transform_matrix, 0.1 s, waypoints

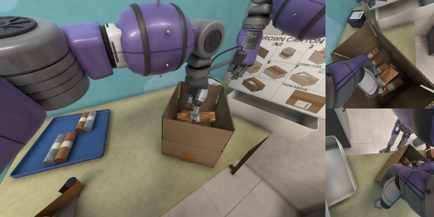R 567 -378 251, 56 -23 -80, -70 38 -60, 27, tips 15 18 124, 15 76 125, 6 43 74, -10 40 66. L 442 -174 150, -43 23 -87, -73 49 49, 13, tips 14 -30 124, 15 -70 125, 7 -45 63, -10 -44 56. Base. Camera 192 -16 391, 78 -15 -60, -18 -98 0
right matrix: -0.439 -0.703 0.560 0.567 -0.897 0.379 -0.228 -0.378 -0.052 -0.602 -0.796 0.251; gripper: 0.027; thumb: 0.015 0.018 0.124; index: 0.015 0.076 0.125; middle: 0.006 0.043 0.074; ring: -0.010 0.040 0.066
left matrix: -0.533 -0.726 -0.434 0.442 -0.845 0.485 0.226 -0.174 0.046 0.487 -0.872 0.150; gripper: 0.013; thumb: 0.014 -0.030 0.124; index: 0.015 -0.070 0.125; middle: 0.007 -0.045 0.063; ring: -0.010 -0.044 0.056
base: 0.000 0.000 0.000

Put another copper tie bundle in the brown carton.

right matrix: -0.442 -0.699 0.562 0.567 -0.895 0.382 -0.229 -0.378 -0.055 -0.605 -0.794 0.251; middle: 0.006 0.043 0.073
left matrix: -0.532 -0.729 -0.432 0.442 -0.846 0.485 0.224 -0.173 0.046 0.484 -0.874 0.116; gripper: 0.000; thumb: 0.019 -0.063 0.109; index: 0.021 -0.034 0.110
base: 0.001 0.000 0.000
